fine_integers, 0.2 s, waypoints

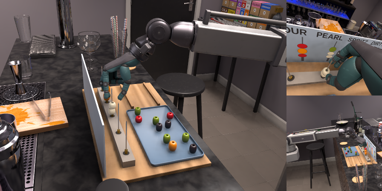R 770 -403 102, 21 21 -95, 70 -71 0, 25, tips 15 27 122, 24 68 124, 6 68 123, -9 31 78, -18 32 70. Base. Camera 1088 220 471, -50 -73 -47, -84 55 4
77000,-40264,10159,-27772,-11376,-4242,2548,1490,2734,12211,2398,6791,12357,587,6774,12319,-904,3144,7812,-1841,3172,7003,0,0,0

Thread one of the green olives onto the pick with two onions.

74242,-40852,10415,-27425,-12426,-3831,2542,1496,2696,12218,2393,6784,12360,584,6800,12320,-835,3079,7714,-1799,3196,7045,4,29,1
